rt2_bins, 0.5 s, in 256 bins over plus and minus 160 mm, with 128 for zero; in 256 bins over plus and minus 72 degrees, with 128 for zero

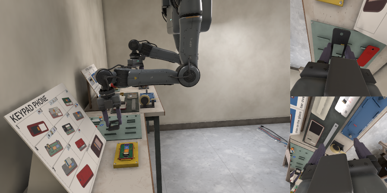R 284 -242 975, 0 0 -100, -71 -71 0, 94. L 388 294 864, -12 0 -99, 99 2 -12, 46. Base. Camera 265 1272 1213, -2 -97 -24, -100 3 -5

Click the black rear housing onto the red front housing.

0 128 128 128 128 128 128 0 97 226 127 128 116 128 157 128 128 128
